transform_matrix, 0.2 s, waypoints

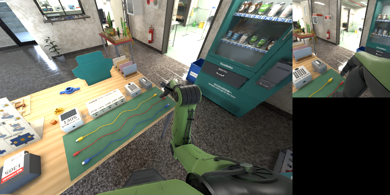R 499 -161 266, 38 36 -85, 80 -58 12, 28, tips 15 17 124, 15 76 125, 6 43 74, -10 40 66. Base. Head -8 48. Camera 128 -11 653, 66 -9 -74, -14 -99 0
matrix: 0.455 0.804 0.383 0.499 0.731 -0.582 0.355 -0.161 0.509 0.118 -0.853 0.266; gripper: 0.028; thumb: 0.015 0.017 0.124; index: 0.015 0.076 0.125; middle: 0.006 0.043 0.074; ring: -0.010 0.040 0.066
base: 0.000 0.000 0.000
head: -0.142 0.838

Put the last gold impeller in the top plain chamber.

matrix: 0.458 0.800 0.388 0.498 0.731 -0.587 0.348 -0.161 0.506 0.124 -0.853 0.267; gripper: 0.027; thumb: 0.015 0.016 0.124; middle: 0.006 0.043 0.075; ring: -0.010 0.040 0.067
base: 0.000 0.000 0.261
head: -0.144 0.840
